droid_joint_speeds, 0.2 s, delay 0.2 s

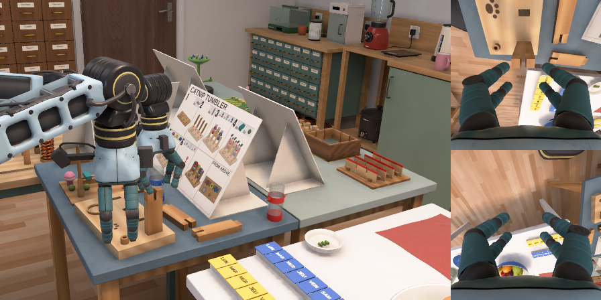R joints 116 64 -99 95 103 -103 -58, 472 -341 270, 0 0 -100, 0 100 0, 50, tips 19 -33 131, 19 33 131, -19 33 131, -19 -33 131. L joints 82 9 -70 63 -105 97 74, 567 21 164, 4 -9 -100, 92 40 0, 50, tips 19 33 131, 19 -33 131, -19 -32 131, -19 32 131. Torso joints 648. Base. Camera 467 -1042 661, 22 91 -36, 97 -22 4

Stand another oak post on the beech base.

[0.00, 0.01, 0.00, 0.00, 0.00, 0.00, 0.00, 0.55, 0.000, 0.000, 0.000, 0.000, 0.000, 0.000, 0.000, 0.000, 0.000, 0.000, 0.000, 0.000, -0.18, 0.13, 0.09, -0.43, 0.00, -0.51, -0.50, 0.65, 0.000, -0.012, -0.002, 0.000, 0.023, -0.005, 0.000, 0.024, -0.002, 0.000, -0.022, -0.004, 0.000, 0.000, 0.000, 0.00]
